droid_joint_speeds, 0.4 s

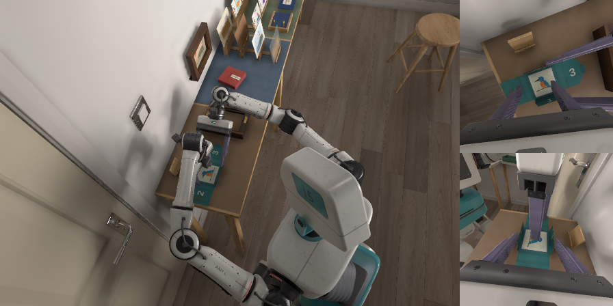R joints 80 23 -49 59 -65 99 -66, 525 -47 52, -27 76 -59, 94 33 0, 99. L joints 111 7 -86 67 -77 101 69, 510 10 55, 8 -1 -100, 13 -99 2, 78. Torso joints 148. Base. Camera 40 296 1151, 35 -33 -88, -80 -59 -10

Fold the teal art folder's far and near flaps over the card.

[0.00, 0.00, 0.00, 0.00, 0.00, 0.00, 0.00, 0.23, -0.01, 0.36, 0.08, 0.59, -0.13, -0.18, -0.42, 0.39, 0.000, 0.000, 0.000, 0.000]
